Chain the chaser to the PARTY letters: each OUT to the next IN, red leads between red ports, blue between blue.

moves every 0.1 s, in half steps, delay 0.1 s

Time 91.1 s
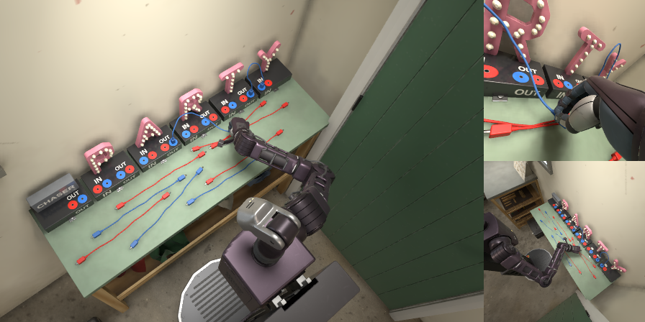C565 R528842434481595524508477597000t513535602i520542603m504551606r492535548l482534544e598815376

R454490460524520531500e471548453
R452490461524518531500e457558433
R451490463523518533500e446562421
R452490465521520532500
R455492470518520533500
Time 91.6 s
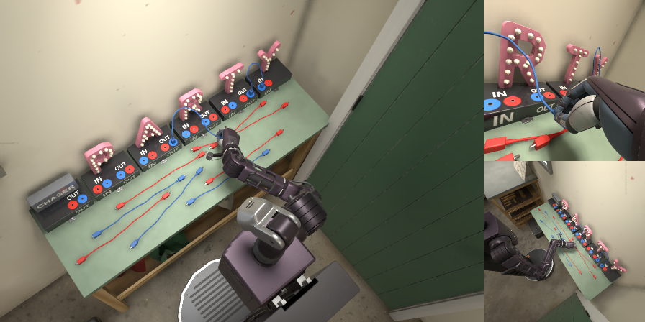C565 R516839426463581545531465588000t513535602i520542603m504551606r492535548l482534544e587828361

R454492474515520537500
R456492481511518537500
R456492486508518539500
R461494491506518538500
R461498496506520538500
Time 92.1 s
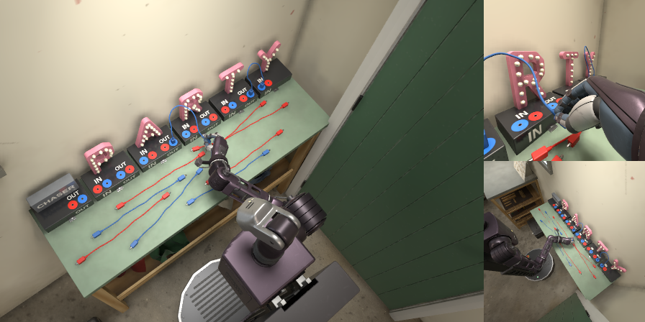C565 R506837423449562559555471578000t513535602i520542603m504551606r492535548l482534544e575833350

R459498503509520537500
R454502512509520537500e442502491
R450506526512520533500
R446508537513518530500
R451510541512514521500
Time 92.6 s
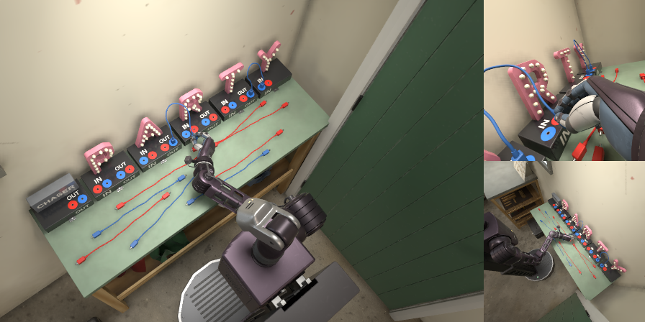C565 R494837428445540573574484565000t513535602i520542603m504551606r492535548l482534544e560833348

R460510537508510513500
R478506522504506506500
hold
hold
hold
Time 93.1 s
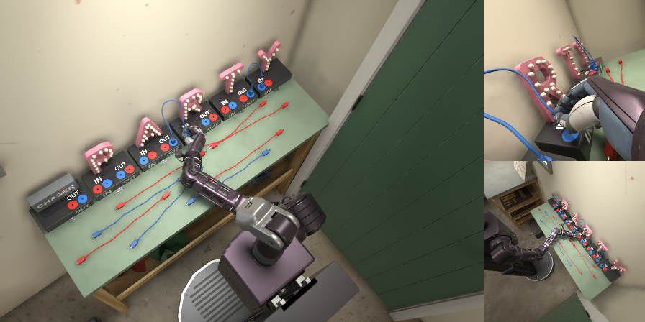C565 R489838433446534577578486561000t513535602i520542603m504551606r492535548l482534544e552831351

hold
R516492482498498499500
R535486465495494496500
R556482457488488492500e569518474
R566482461482482486500e583514485
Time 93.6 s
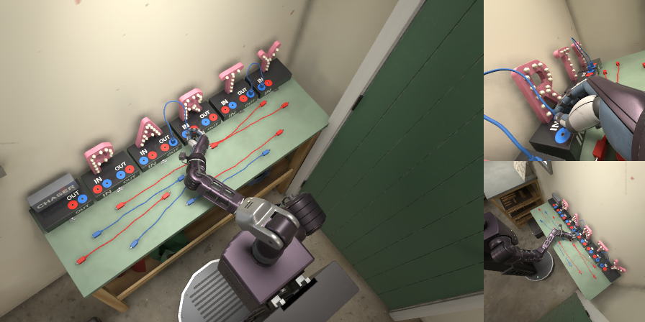C565 R495836428444538573575487564000t513535602i520542603m504551606r492535548l482534544e560834348

R566488471477478482500e585506496
R561492482477478480500
R555496493478476478500e565496509
R552498496478476476500e553494507
R549500497479474474500e548494507
